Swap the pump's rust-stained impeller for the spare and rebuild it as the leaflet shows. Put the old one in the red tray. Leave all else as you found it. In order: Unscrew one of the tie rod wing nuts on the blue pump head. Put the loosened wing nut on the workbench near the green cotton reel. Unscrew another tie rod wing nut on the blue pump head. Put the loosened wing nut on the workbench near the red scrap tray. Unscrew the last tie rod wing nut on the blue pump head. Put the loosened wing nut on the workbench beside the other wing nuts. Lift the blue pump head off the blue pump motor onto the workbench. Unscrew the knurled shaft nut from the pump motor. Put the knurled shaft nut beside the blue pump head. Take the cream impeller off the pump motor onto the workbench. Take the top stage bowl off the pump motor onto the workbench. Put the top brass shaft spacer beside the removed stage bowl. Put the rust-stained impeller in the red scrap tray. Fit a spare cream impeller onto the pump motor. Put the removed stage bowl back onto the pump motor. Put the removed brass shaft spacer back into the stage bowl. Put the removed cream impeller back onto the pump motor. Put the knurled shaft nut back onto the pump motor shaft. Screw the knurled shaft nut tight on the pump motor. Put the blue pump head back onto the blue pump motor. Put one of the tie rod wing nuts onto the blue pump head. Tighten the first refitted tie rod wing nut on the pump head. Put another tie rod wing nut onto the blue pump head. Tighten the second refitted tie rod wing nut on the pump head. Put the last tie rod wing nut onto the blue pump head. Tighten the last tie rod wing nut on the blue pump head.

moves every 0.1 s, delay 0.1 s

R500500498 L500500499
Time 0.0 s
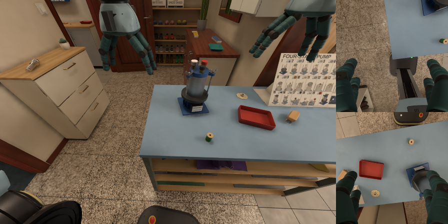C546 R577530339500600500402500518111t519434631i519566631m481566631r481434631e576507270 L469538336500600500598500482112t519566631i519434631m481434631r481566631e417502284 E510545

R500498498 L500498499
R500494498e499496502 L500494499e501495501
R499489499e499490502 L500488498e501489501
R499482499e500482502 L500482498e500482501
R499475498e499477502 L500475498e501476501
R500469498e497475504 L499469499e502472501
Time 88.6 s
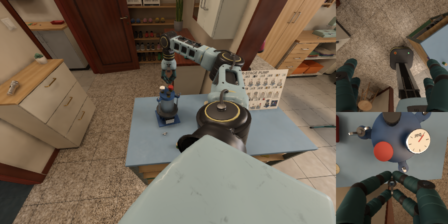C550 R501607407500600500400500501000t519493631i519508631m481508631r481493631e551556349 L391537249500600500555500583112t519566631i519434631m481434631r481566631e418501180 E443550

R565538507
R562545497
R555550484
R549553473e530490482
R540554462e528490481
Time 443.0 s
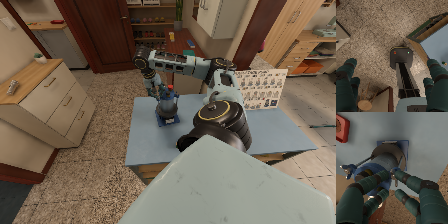C550 R484609376520597516408524470008t519488631i519512631m481513631r481487631e547562350 L391536249500600500555500583112t519566631i519434631m481434631r481566631e418501180 E443550

R500511498507532506500
R501504498512556510500
R501501498514568512500
R501500499515572512500m500499500
R500500499515574513500t499500500
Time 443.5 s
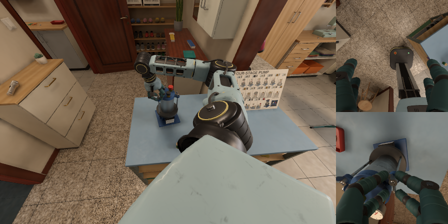C550 R484613376520597517402518513009t519487631i519512631m481514631r481487631e547564350 L391536249500600500555500583112t519566631i519434631m481434631r481566631e418501180 E443550

R500499499515574513500m500498500
R500499499516575513500m500497500
R501499499516575513500t500502500e500500500
R501500499516575513500
R501500499516574513500t500503499
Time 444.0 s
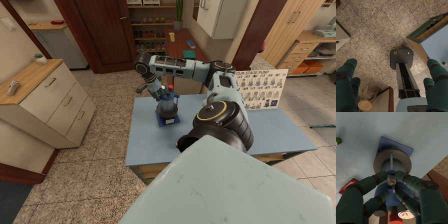C550 R483614377520597517449496586010t518486632i519512631m481513632r481487631e547565350 L391536249500600500555500583112t519566631i519434631m481434631r481566631e418501180 E443550

R500500499515574513500m500498499
R500499499515574513500
R500499499515574513500
R501499499516574513500t501503499
R501498499515570512500
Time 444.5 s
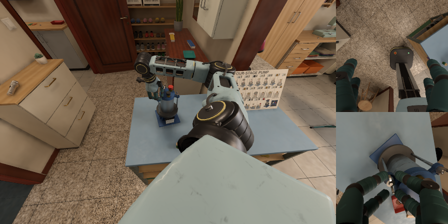C550 R483614377520597516555475580009t518487631i519512631m481512631r481487631e547565349 L391536249500600500555500583112t519566631i519434631m481434631r481566631e418501180 E443550

R501489498
R501481499504517503500
R501481499496480496500e497494502
R501487499490451491500m500501500
R500494498486433488500t500499500
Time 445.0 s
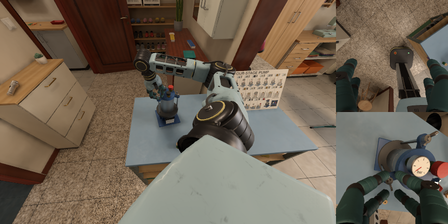C550 R484610377520597517584475548007t519489631i519512631m481511631r481487631e547565349 L391536249500600500555500583112t519566631i519434631m481434631r481566631e418501180 E443550

R500498498484425487500
R500499498484422486500
R501499499483421486500
R501499499483420486500
R501499499483420487500
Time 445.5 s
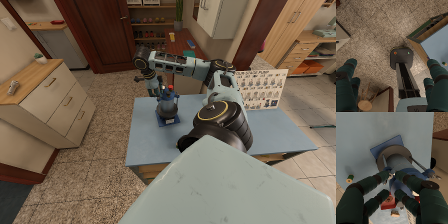C550 R484609376520596517503482598008t519488631i519512631m481512631r481487631e547564350 L391536249500600500555500583112t519566631i519434631m481434631r481566631e418501180 E443550

R500499499483420487500
R500499498484421487500
R500499498484421486500
R500499498484421486500
R501499499484420486500
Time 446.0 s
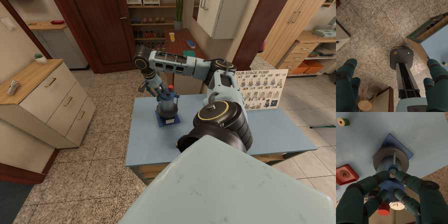C550 R484608376520597517409512540008t519488631i519512631m481513631r481487631e547563350 L391536249500600500555500583112t519566631i519434631m481434631r481566631e418501180 E443550

R501501499484423487500
R501510499487438489500
R500518499492461493500
R500517499500499500500
R500511498507533506500
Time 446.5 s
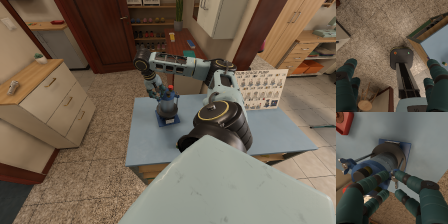C550 R484611377520597517412525459008t519488631i519512631m481513631r481487631e547563350 L391536249500600500555500583112t519566631i519434631m481434631r481566631e418501180 E443550

R501505498512557510500e500500500
R501501498514568512500t499500500e500500500
R501500499515572512500
R501499499515574513500
R501499499515574513500t500501500m500498500
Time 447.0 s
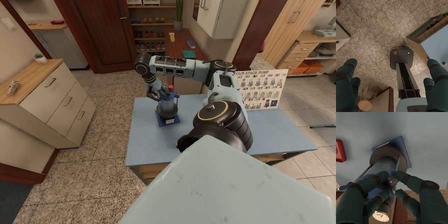C550 R484614377520597517406514532009t518487631i519512631m481514631r481487631e547564350 L391537249500600500555500583112t519566631i519434631m481434631r481566631e418501180 E443550

R501500499516574513500
R500500499516574513500m500497500
R500500498516575513500
R500499498515575513500t500502500m500497499
R500499499515574513500t500503500e500501500
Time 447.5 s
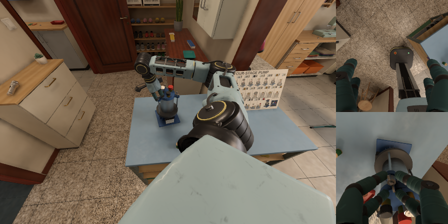C550 R484614377520597517468490594010t518486631i519512631m481513632r481487631e547565350 L391536249500600500555500583112t519566631i519434631m481434631r481566631e418501180 E443550

R500499499516574513500
R500499499516574513500
R500499499516575513500t501503499
R501500499515571512500t501503498
R501500499511552509500m500499499
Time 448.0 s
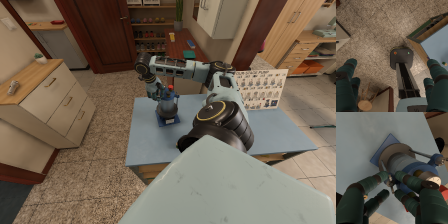C550 R483614377520597517571474566009t519487632i519512631m481512631r481487631e547565349 L391536250500600500555500583112t519566631i519434631m481434631r481566631e418501180 E443550

R501500499506530505500
R501499499503513502500
Rm500501500
hold
hold
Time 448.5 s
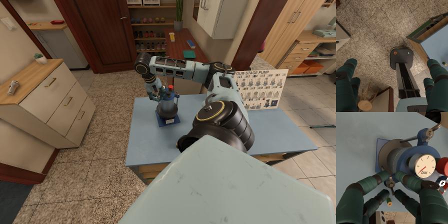C550 R484614377520597517590475535008t519488631i519512631m481512630r481487631e547566349 L391536249500600500555500583112t519566631i519434631m481434631r481566631e418501180 E443550

R501488498499495499500t499502499
R501480498497486498500
R501480498493466494500
R500487499489446491500t500500501
R500494499486432488500t500498501
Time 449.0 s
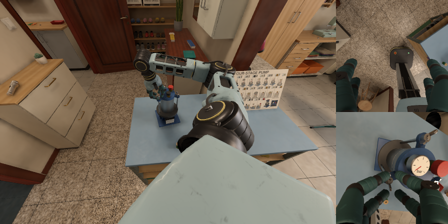C550 R484610376520597517585475547007t518489630i519512631m481512631r481487631e547565349 L391536249500600500555500583112t519566631i519434631m481434631r481566631e418501180 E443550

R500497499484425487500
R500499499484422486500e499495501
R501499499484421486500
R501499498484420487500
R501499498483420487500
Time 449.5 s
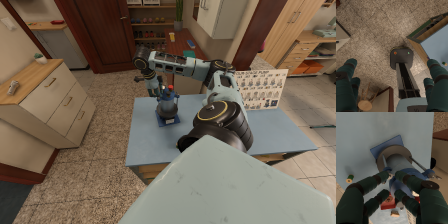C550 R484609377520596517503482598009t518487631i519512631m481512631r481487631e547564350 L391537249500600500555500583112t519566631i519434631m481434631r481566631e418501180 E443550

R500499498483420486500
R500499499483421486500
R500500499484421486500
R500499499483421486500
R501499498484420486500
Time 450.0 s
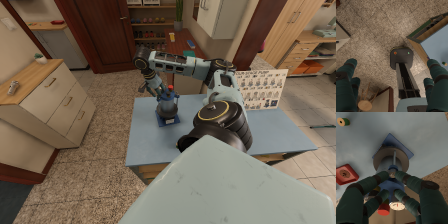C550 R484609377520597517409512540009t518487631i519512631m481512631r481487631e547563350 L391537249500600500555500583112t519566631i519434631m481434631r481566631e418501180 E443550

R501500498484423487500
R501509498487439490500
R500518499492461493500
R500518499500500500500
R500511499508535506500
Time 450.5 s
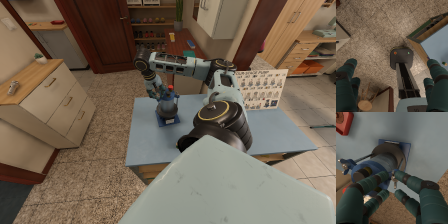C550 R484612377520597516413525457009t518487631i519512631m481512631r481487631e547564350 L391537249500600500555500583112t519566631i519434631m481434631r481566631e418501180 E443550

R501504498513561510500
R501500498515573513500
R501500498516577513500m500499500
R501500499517579514500
R500499499517579514500m500498500e498499501
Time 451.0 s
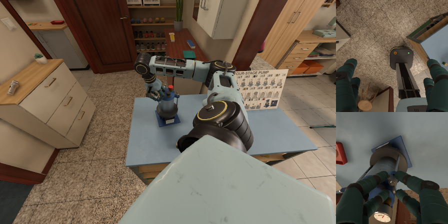C550 R484614376520597516408513538009t518487631i519512631m481514631r481487631e547565349 L391537249500600500555500583112t519566631i519434631m481434631r481566631e418501180 E443550

R500499499517580514500t501502500m500497500
R500499499517579514500
R500499499516576513500
R500500499512556510500t500503499m500497499
Rt500504499
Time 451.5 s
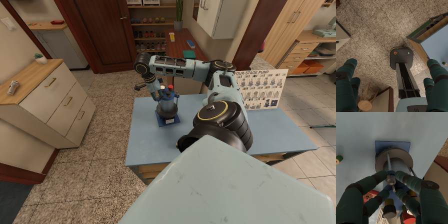C550 R483614377520597517488486598011t519485632i519512631m481514632r481487631e547564350 L391536250500600500555500583112t519566631i519434631m481434631r481566631e418501180 E443550

R500500499503514503500t500505498m500496498
hold
hold
Rt500505498
R500498499500499500500
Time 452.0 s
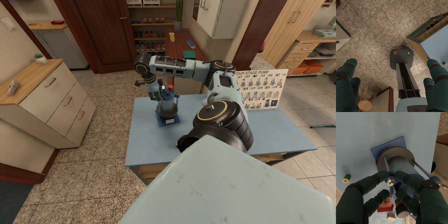C550 R483614376520597517507482598010t519486632i519512631m481514631r481487631e547564350 L391536250500600500555500583112t519566631i519434631m481434631r481566631e418501180 E443550

R500495499498492498500t500506498m500495499
R500489500497485497500
R501476500496484498500
R502464499496488501500
R507455498494493505500m500502500
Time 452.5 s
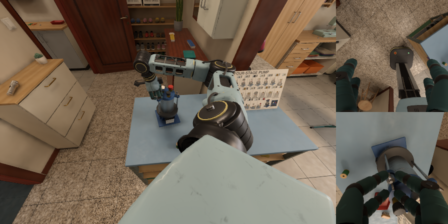C550 R483611376520597516496484599009t519487631i519512631m481510631r481487631e547564350 L391536250500600500555500583112t519566631i519434631m481434631r481566631e418501180 E443550

R515453497492497509500t500494500i500506500m500508500r500495500
R532454494492499509500t500479501i500517500m500520500r500483500
R547456491493500508500t500468501i500528500m500530500r500472500
R560461488494500506500t500463501i500535500m500537500r500464500
R567464486495500506500t500463500i500539500m500539500r500461500
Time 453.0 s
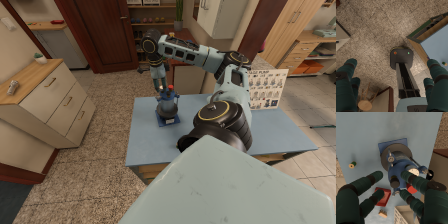C550 R493593375509599508491492599049t519466631i519532632m481532631r481468632e562550343 L391536249500600500555500583112t519566631i519434631m481434631r481566631e418501180 E443550

R571469485495500505500m500529499r500471499
R572472484495500505500t500486499e551462439
R572476485495501505500e544477440
R568481485495501505500i500502499m500502500e536486443
R557488487
